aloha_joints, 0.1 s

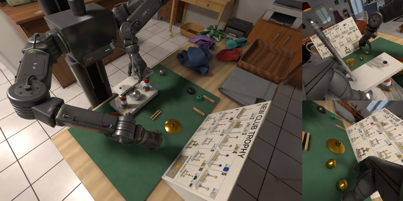R joints 94 35 -110 73 107 -38 -14, 645 -140 61, 0 0 -100, 71 71 0, 34, tips 13 7 105, 13 71 106, 5 37 62, -8 33 55, -18 33 50. L joints 130 29 -115 136 68 -60 122, 403 1 191, 0 -29 -96, -100 0 0, 33, tips 14 -8 105, 13 -70 105, 5 -38 52, -8 -36 47, -18 -35 42. Torso joints 643. Base. Camera 777 -321 657, -39 47 -79, 74 67 3
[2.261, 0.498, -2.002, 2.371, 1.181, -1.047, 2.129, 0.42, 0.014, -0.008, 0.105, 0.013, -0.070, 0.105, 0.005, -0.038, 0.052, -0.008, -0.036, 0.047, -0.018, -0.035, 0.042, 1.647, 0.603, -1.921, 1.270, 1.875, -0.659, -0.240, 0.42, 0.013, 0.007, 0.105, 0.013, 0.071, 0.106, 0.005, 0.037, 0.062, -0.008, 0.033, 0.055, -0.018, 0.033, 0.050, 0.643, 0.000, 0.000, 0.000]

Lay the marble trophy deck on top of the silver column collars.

[2.262, 0.504, -2.003, 2.374, 1.182, -1.046, 2.125, 0.23, 0.016, -0.039, 0.097, 0.016, -0.038, 0.097, 0.005, -0.038, 0.052, -0.008, -0.035, 0.047, -0.018, -0.035, 0.042, 1.648, 0.604, -1.921, 1.271, 1.875, -0.658, -0.239, 0.42, 0.013, 0.007, 0.105, 0.013, 0.072, 0.106, 0.005, 0.037, 0.062, -0.008, 0.033, 0.055, -0.018, 0.033, 0.050, 0.643, 0.000, 0.000, 0.000]
